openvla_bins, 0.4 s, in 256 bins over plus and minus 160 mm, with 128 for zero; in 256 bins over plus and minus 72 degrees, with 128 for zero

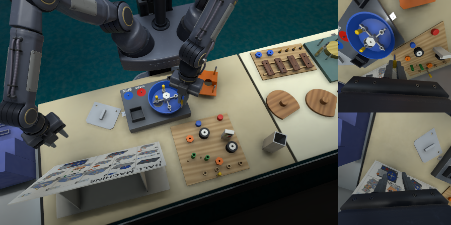R -390 95 760, 1 41 91, 71 -65 29, 41. L 52 -46 838, -10 61 79, 91 38 -18, 10. Base. Camera 913, 0 -41 -91

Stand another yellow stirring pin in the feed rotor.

128 128 128 128 128 128 94 113 86 164 128 130 132 0 128 128 128
